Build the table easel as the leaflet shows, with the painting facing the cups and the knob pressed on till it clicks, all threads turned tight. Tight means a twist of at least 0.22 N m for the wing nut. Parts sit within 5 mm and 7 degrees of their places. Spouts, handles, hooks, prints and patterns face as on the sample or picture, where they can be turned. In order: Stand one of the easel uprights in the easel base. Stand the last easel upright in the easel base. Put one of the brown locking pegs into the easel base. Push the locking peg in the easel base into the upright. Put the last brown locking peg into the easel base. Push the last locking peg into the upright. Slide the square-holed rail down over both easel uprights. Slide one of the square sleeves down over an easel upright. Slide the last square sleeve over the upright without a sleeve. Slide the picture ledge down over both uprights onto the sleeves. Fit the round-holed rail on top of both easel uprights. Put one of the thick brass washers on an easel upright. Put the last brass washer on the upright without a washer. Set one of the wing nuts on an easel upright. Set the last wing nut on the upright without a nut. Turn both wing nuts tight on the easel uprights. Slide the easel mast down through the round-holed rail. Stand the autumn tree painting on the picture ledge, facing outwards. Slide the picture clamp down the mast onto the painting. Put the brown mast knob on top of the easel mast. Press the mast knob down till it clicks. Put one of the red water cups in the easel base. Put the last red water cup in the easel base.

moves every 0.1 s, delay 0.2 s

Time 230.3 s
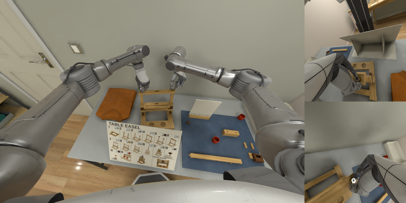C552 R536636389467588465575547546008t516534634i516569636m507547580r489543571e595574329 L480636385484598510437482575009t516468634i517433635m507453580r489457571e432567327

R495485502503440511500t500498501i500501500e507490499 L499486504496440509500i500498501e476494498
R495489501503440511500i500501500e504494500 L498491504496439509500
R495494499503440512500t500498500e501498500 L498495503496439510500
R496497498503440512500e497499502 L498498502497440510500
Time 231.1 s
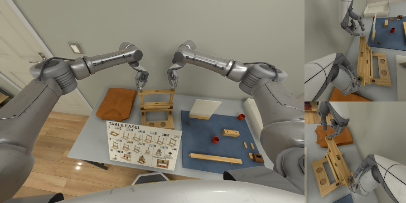C552 R535630390517588456440545566009t516532634i517568635m507547581r489543571e600568328 L480630387481590460431459440009t516467634i517431635m507453580r489457571e415562325

R498498495503440511500 L496500498496440510500
R500499495503441511500 L496500498496441510500e513498504
R501502494503440511500 L496503496496440510500e516498505
R501508493503440510500 L497509494496440511500
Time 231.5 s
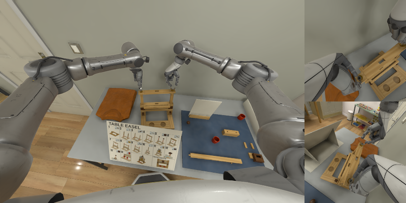C552 R535630390529595486405528486009t516532634i517568635m507547581r489543571e592569332 L479630387513586451517449416009t516467634i517431635m507453580r489457571e414560325

R502513493502449508500 L498514493496449510500
R501514494501471504500 L499514494498472506500
R500512496500500499500 L500511496500500500500
R498506498498530494500e502502498 L501506499502530495500
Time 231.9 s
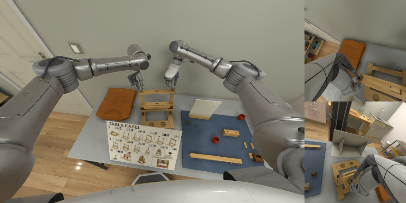C552 R535634389517598510439518423009t516532634i517568635m507547581r489543571e586572333 L479634386535587466576452456009t516467634i517431635m507453580r489457571e420562326

R497500501497551491500e509500496 L502501500503551491500
R497498502497559489500 L503499500504559490500
R499500502497561489500 L503499499505560489500e490502497
R500500502498561490500t500501500 L503499499505560489500
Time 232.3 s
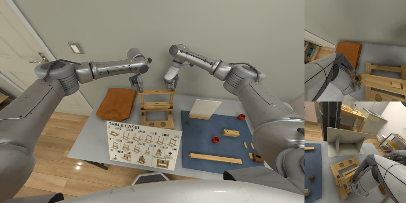C552 R535637388527596496412523459010t515532634i517568635m507547581r489543571e590573331 L480637385523586454543449426010t516467634i517431636m507453580r489457571e416564325

R500499503498560490500 L503499498505561489500
R501500502498560489500 L502499497504561489500i499501500
R502500502498560489500e509500496 L502498497504560489500
R502500501498560489500 L502498496504560489500
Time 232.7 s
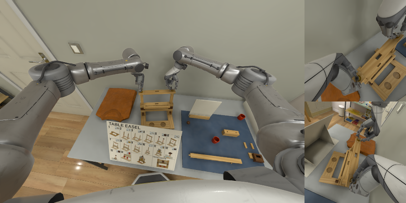C552 R535637389527591470411536529010t515532634i517568635m507547581r489543571e596573329 L480637385496587452472452417010t516467634i517431636m507453580r489457571e414564324

R503500501498560489500t500502500 L502498495504560489500i500502499
R503499500498560489500i499500501 L501498495504560489500
R503499499498560489500e493502503 L500499494504559489500e530502506
R503499497497560489500i499500500 L499498494504560489500i500502500e533499506
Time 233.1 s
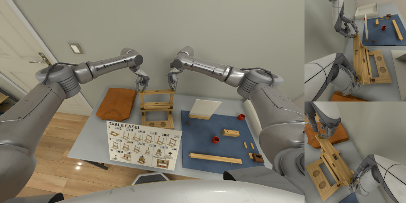C552 R535637389505587450471549582010t515532635i517568635m507547581r489543571e600574326 L480637385474592471411465469010t516468634i516430636m507453580r489457571e418567325

R503499497497560489500 L498498495504561490500i500502500e537499504
R502499496497560489500t500502499 L497498495504561490500e537498504
R502499496497551490500 L497498495503551492500
R500499497498529494500t500503499 L497499496502528496500
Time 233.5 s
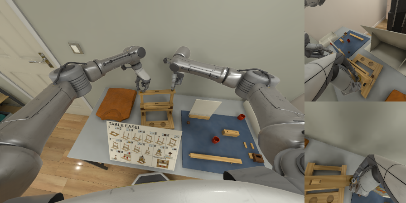C552 R536637389472587458559550564010t515532635i516569636m507547580r489543571e596575328 L480637385479598503420481557010t516468634i516431636m507453580r489457571e431567327

L498499497501509499500
hold
hold
hold
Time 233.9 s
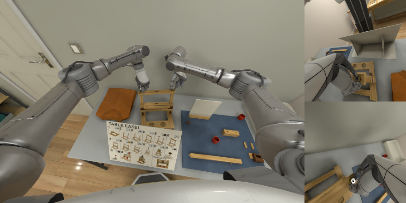C552 R536637389465588468581546537010t516532634i516569636m507547581r489543571e594577329 L480637385488599512444483581009t516468634i516432636m507453580r489457571e433567327

hold
hold
Li500501499
hold
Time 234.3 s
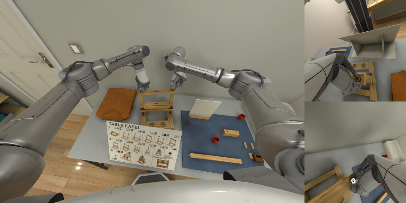C552 R536637389465588468581546537010t516532634i516569636m507547581r489543571e594576329 L480637385487599512444483581009t516468634i516432636m507453580r489457571e434567327

Ri500499499
R499496499500491502500 L499496499499491502500
R497491502502469506500 L500491500498469506500
R496486504503449509500 L500486502497449509500e483495500
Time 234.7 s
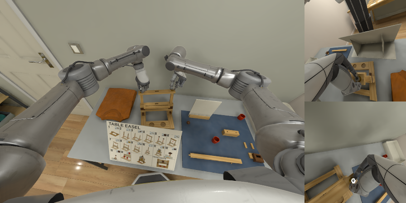C552 R536637389465588467580546538009t516533634i516569635m507547581r489543571e594576329 L480637385487598511443483581009t516468634i516432635m507453580r489457571e434567327

R495484503503441510500t500499500 L500484503497441509500i500499501e476491500
R495485501503440511500 L499486504496440509500
R496490500503440511500i500501501 L498491503496440509500
R496494499504440512500 L498495503496439510500
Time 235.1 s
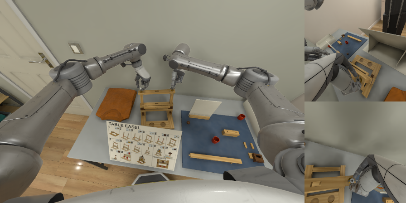C552 R535632390484586451529551581008t516534634i517568635m507547581r489543571e599572328 L480632386473596492406475526009t516467634i517432635m507453580r489457571e423564327

R496497498503440512500e497496502 L498498502497440510500e482494498
R496498497503440511500e492497505 L497499501497440510500
R496498496503440511500e488498506 L496499501497440510500
R497498495503441511500 L496500500496440509500
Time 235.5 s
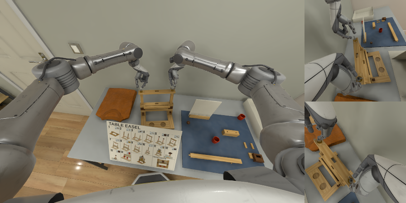C552 R535630390514588454448546572009t516533634i517569636m507547581r489543571e599570328 L480630386479590463424461448009t516467634i517432636m507453580r489457571e414561325

R498498495503440512500 L496500499496440510500
R499499494502440511500 L496500498496440510500e507494503
R500499494503440511500 L496500498497440511500e512494504
R500502494503441511500 L496503497496440511500e517500504
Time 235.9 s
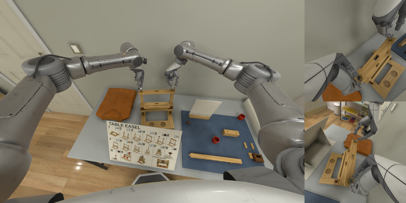C552 R535630390529593476407533516009t516533634i517569636m507547580r489543571e596570330 L479630386502587450486451414009t516467634i517432636m507453580r489457571e413559325

R501508493502440510500 L497509494496440510500e521505505
R502513493502449508500 L498513493496449509500
R501514494501471504500 L498514494498472506500
R500512496500500499500 L500512496500500501500
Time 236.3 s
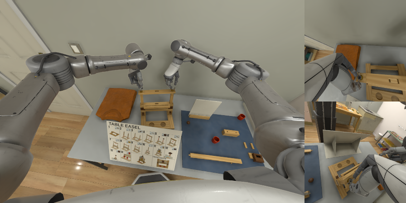C552 R535633389520598507430519431009t516533634i517569636m507547580r489543571e587571333 L479633386533587463569451447009t516467634i517432636m507453580r489457571e419558327

R498506499498531494500 L502506498502531495500
R497501501497551491500 L502501500503551491500
R498499502497559489500 L502499500504559490500e490501498
R499499502498561489500 L503499500504561489500
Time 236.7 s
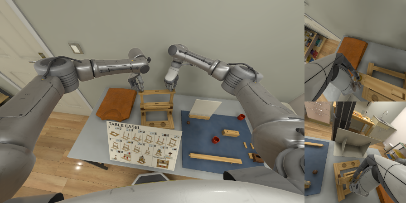C552 R535637388523597502422520441009t516533634i517569636m507547580r489543571e588574332 L479637385529587459560450437010t516468634i517431636m507453580r489457571e417561326

R500499502498560489500e517498494 L503498499505560489500
R500500502498560490500 L503499498505560488500t500499500
R501500502498561490500i499499499 L503499497504560488500i500502499
R502500502498561489500 L503498497504560489500
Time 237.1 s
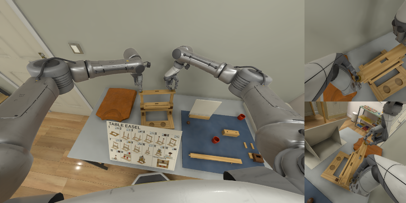C552 R535637389530593477406533509010t516532634i517569636m507547580r489543571e594574329 L480637385504587450494450413010t515468634i516430636m507453580r489457571e414561325

R502499502498560489500t500501500 L502498496504560489500
R503499501498560489500 L501498495504560489500i500503499e521508504
R503499499498560489500 L501498494504560489500e525505504
R503499498498560489500t500501500 L500498494505560489500t500498500e528504505
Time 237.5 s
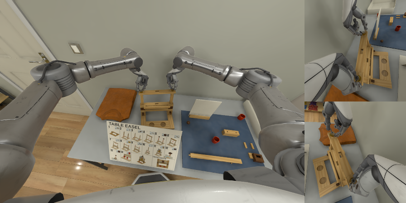C552 R535637389509587452461548579010t515532634i516569635m507547581r489543571e600574326 L480637385476591467416463459010t515468634i516430635m507453580r489457571e417565325

R503499497497560489500 L499498494504560489500e533503505
R502499497497560489500t500502500 L498498494504560490500i500503500e536502505
R502498496497560489500 L497498494504560490500e535499504
R501498496497551490500 L497498495504551492500
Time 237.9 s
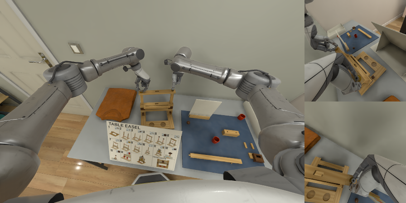C552 R536637389479586454542551575010t515531635i516568635m507547581r489543571e598576327 L480637385475597496410478538009t516467635i516431635m507453580r489457571e427566326

R500499497498528494500i499500501 L497498496502529496500
Rt500503500
L499499498500501500500
R499499498500500500500t501503499 Li500501499
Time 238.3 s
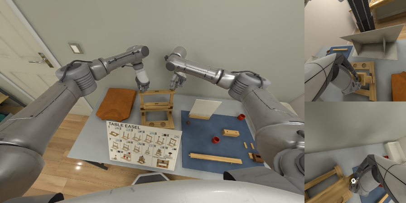C552 R536637389465588468580546538010t515532635i516569635m507547581r489543571e594578328 L480637384487599512443483581009t516467635i516432635m507453580r489457571e432566327

Lt500499499
Ri500499499 Li500500499
R499497500500491501500 L499496499499491502500
R497491502501469505500 L500491501498469506500i499500500
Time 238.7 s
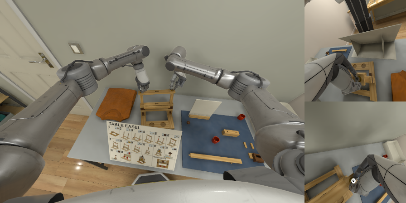C552 R536637389465588468581546538010t515532634i516569636m507547580r489543571e594578328 L480637384488599512444483581008t516467634i517433635m507453580r489457571e433566327

R496486503502450509500 L500486502497450509500
R495484502503442511500i500501500e512486499 L500484503497442510500t500501500i500499501e477492498
R495485501504440512500t500499500e510487499 L499486504496439510500e476490498
R495489501504440512500e506491500 L499490504496439509500e477491497
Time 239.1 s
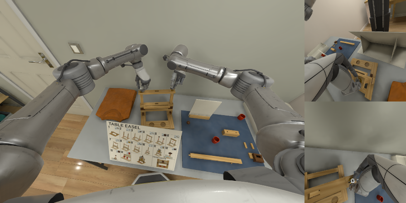C552 R535634390477586454548551572007t516534634i516568635m507547581r489543571e598574328 L480633385475597498414478545008t516466634i517432635m507453580r489457571e426564327

R496494499503440511500t500498500 L499495503497440509500e479492497
R496497498503440511500 L498498502497440510500e482492497
R496497497503440512500 L496500501497440510500
R496498496503440512500 L496500501497440509500
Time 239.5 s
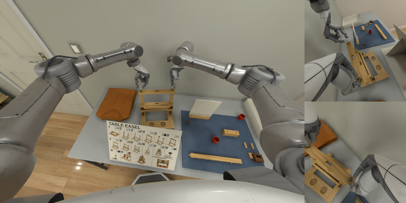C552 R535630390507587451467549581009t516533634i517568635m507547581r489543571e600570328 L480630386475592469413464465009t516467634i517432635m507453580r489457571e416560326

R497497495503440511500 L496499500497440509500e497491501
R497498495503441511500 L496499499496440510500e504491502
R499498495503441511500 L495500498496440510500e509493504
R500499495503440511500 L496500498496440510500e514496505
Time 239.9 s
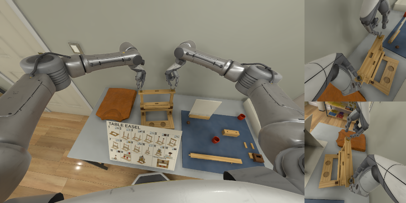C552 R535630390527591468414538535009t516532634i517568635m507547581r489543571e597570329 L480630386494588452466453419009t516467634i517432635m507453580r489457571e413557325

R501502494503440511500 L496503497496440511500e518499505
R501509493503439511500 L497509494496440511500e521505505
R502514493502449508500 L498514493497449509500e520509504
R501514494501472504500 L499514494498472505500
